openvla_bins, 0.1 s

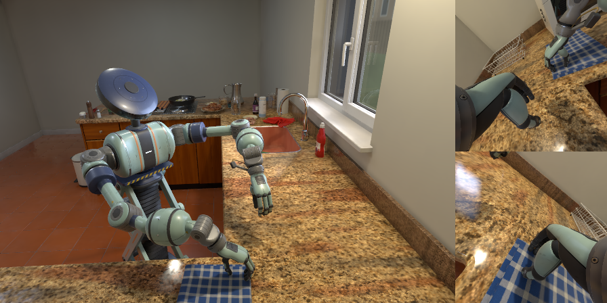R 35 409 957, 5 92 38, 100 -3 -8, 38, tips 15 20 124, 21 74 125, 4 74 125, -12 75 122. L 121 226 1101, 4 93 37, -28 -34 90, 39, tips 15 -20 124, 21 -74 125, 4 -74 125, -12 -75 122. Camera 771, -3 -92 -39

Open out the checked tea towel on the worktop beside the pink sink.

128 126 133 128 124 126 106 128 128 128 128 128 128 128 128 128 128 128 128 128 128 128 128 128 128 106 128 128 128 128 128 128 128 128 128 128 128 128
